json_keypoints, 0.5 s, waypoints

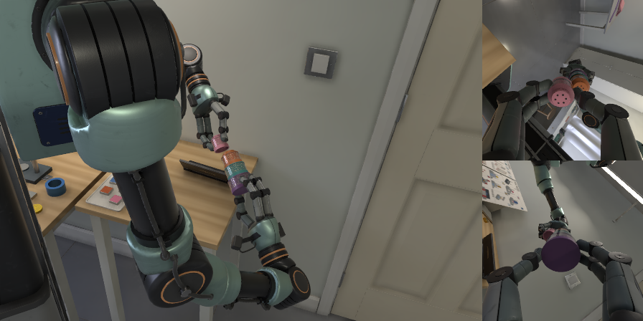R 360 -10 241, 0 89 45, 10 -45 89, 47, tips 0 -36 145, 12 28 146, -12 28 146. L 367 139 274, 0 -83 -55, 24 -53 81, 28, tips 0 22 144, 12 -23 146, -12 -23 146. Base. Camera 4 -591 804, 41 70 -58, 88 -46 7
{"right": {"points": [359.8, -117.1, 187.2, 356.5, 5.0, 211.6, 363.5, -24.8, 270.8], "thumb": [0.0, -35.6, 145.0], "index": [11.5, 28.1, 146.3], "middle": [-11.5, 28.1, 146.2]}, "left": {"points": [367.4, 238.8, 340.4, 373.3, 125.8, 293.9, 361.5, 151.5, 254.8], "thumb": [0.0, 22.3, 144.3], "index": [11.5, -23.0, 145.8], "middle": [-11.5, -23.1, 146.0]}, "base": [0.0, 0.0, 0.000]}

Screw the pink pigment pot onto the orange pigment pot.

{"right": {"points": [359.4, -118.7, 187.9, 366.0, -0.1, 218.8, 352.4, -22.2, 263.5], "thumb": [0.0, -3.1, 134.2], "index": [11.5, 1.5, 137.1], "middle": [-11.5, 1.3, 137.2]}, "left": {"points": [369.5, 213.7, 352.2, 375.2, 100.0, 310.9, 357.1, 113.0, 286.0], "thumb": [0.0, -5.4, 130.6], "index": [11.5, 1.1, 136.8], "middle": [-11.5, 0.0, 137.7]}}
